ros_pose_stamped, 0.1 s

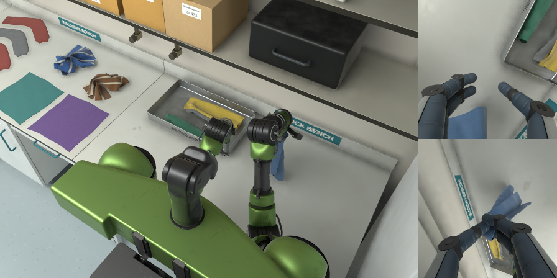R 631 43 353, 46 1 -89, -88 12 -46, 0, tips 0 -4 144, 12 0 145, -12 4 147. L 604 256 160, 16 0 -99, 93 34 15, 34, tips 0 26 145, 12 -25 147, -12 -25 147. Base. Camera -272 -265 1437, 52 36 -77, 56 -83 -1
right_pose: {position: {x: 0.6309, y: 0.0430, z: 0.3526}, orientation: {x: -0.646, y: 0.725, z: -0.154, w: 0.181}}
right_gripper: {position: 0.0000}
right_thumb: {thumb_x: 0.0000, thumb_y: -0.0038, thumb_z: 0.1445}
right_index: {index_x: 0.0115, index_y: 0.0000, index_z: 0.1450}
right_middle: {middle_x: -0.0115, middle_y: 0.0040, middle_z: 0.1466}
left_pose: {position: {x: 0.6040, y: 0.2556, z: 0.1596}, orientation: {x: 0.573, y: 0.815, z: 0.046, w: 0.066}}
left_gripper: {position: 0.0341}
left_thumb: {thumb_x: 0.0000, thumb_y: 0.0260, thumb_z: 0.1455}
left_index: {index_x: 0.0115, index_y: -0.0252, index_z: 0.1467}
left_middle: {middle_x: -0.0115, middle_y: -0.0252, middle_z: 0.1471}
base: {forward: 0.0000, left: 0.0000, turn_left: 0.000}

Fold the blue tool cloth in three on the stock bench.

right_pose: {position: {x: 0.6313, y: 0.0212, z: 0.3234}, orientation: {x: -0.647, y: 0.733, z: -0.137, w: 0.162}}
right_thumb: {thumb_x: 0.0000, thumb_y: 0.0153, thumb_z: 0.1332}
right_index: {index_x: 0.0115, index_y: -0.0132, index_z: 0.1375}
right_middle: {middle_x: -0.0115, middle_y: -0.0131, middle_z: 0.1376}
left_pose: {position: {x: 0.6010, y: 0.2390, z: 0.1566}, orientation: {x: 0.588, y: 0.806, z: 0.043, w: 0.059}}
left_gripper: {position: 0.0342}
left_thumb: {thumb_x: 0.0000, thumb_y: 0.0261, thumb_z: 0.1454}
left_index: {index_x: 0.0115, index_y: -0.0253, index_z: 0.1466}
left_middle: {middle_x: -0.0115, middle_y: -0.0253, middle_z: 0.1471}
base: {forward: 0.0001, left: 0.0000, turn_left: 0.000}
